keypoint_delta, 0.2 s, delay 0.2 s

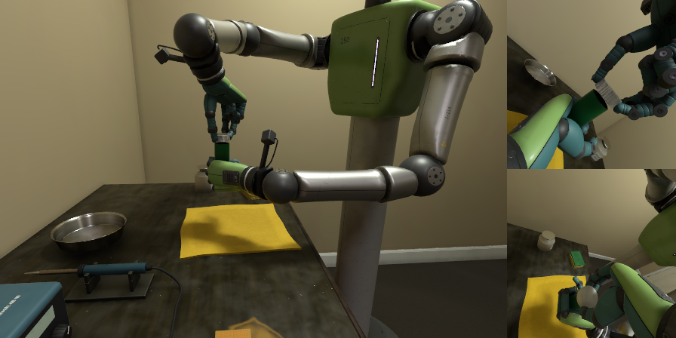R -74 93 646, 0 100 0, 46 0 89, 34, tips 16 20 124, 25 69 125, 7 68 125, -10 43 56, -22 42 51. L -91 169 704, -24 0 97, 97 0 24, 0, tips 5 -24 122, 19 -32 77, 5 -32 74, -10 -28 70, -20 -32 61. Camera 334, 0 26 96, 100 -1 0

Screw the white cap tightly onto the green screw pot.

R502510499506500514493500487t503536488i497481495m499483493r500500500l500500500 L500500500504500501496500499t500500500i500500500m500499498r500499498l501500499
